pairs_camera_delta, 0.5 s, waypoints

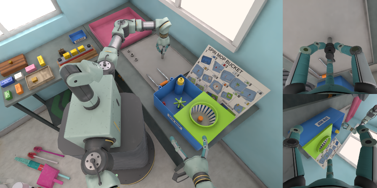R 203 231 696, -5 -45 89, 2 -89 -45, 142, tips 0 -82 147, 71 41 147, -71 41 147. L 169 -336 1236, 8 51 86, 84 -50 22, 27, tips 0 21 147, 19 -11 147, -19 -11 148. Base. Camera 984, -8 -51 -86

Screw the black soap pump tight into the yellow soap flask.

R: rotation rx=+0.1 ry=+0.0 rz=+0.0 | L: position x=-1 y=-11 z=-18 grip=-17 thumb thumb_x=+0 thumb_y=-15 thumb_z=-8 index index_x=-20 index_y=+11 index_z=-12 middle middle_x=+20 middle_y=+11 middle_z=-12 | base forward=+0 left=+0 turn_left=+0.0
